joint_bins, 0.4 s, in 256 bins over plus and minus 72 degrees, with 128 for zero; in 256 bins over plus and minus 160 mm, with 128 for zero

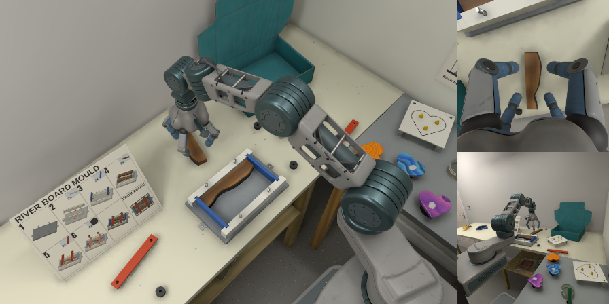R joints 18 -31 56 57 0 67 -21, 719 68 73, 0 0 -100, 83 56 0, 78, tips 0 -49 157, 49 0 157, 0 49 158, -49 0 157. Torso joints 522. Base. Camera 111 435 1049, 43 -35 -83, -65 -76 -1

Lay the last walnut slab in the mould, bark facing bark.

128 128 131 128 127 125 128 125 128 128 128 128 128 128 128 128 128 128 128 128 128 128 128 128
